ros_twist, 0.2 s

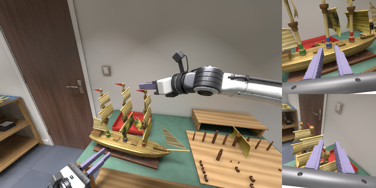R 615 -102 463, 82 48 -30, 51 -86 0, 30. L 546 106 145, 75 -66 -9, -66 -75 0, 30. Base. Camera 161 -14 623, 91 -14 -40, -15 -99 0

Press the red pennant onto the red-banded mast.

right_twist: {linear: {x: 0.010, y: 0.006, z: 0.000}, angular: {x: 0.37, y: -0.58, z: 0.10}}
right_gripper: {position: 0.030}
left_twist: {linear: {x: 0.000, y: 0.000, z: 0.000}, angular: {x: 0.00, y: 0.00, z: 0.00}}
left_gripper: {position: 0.030}
cmd_vel: {linear: {x: 0.000, y: 0.000}, angular: {z: 0.00}}
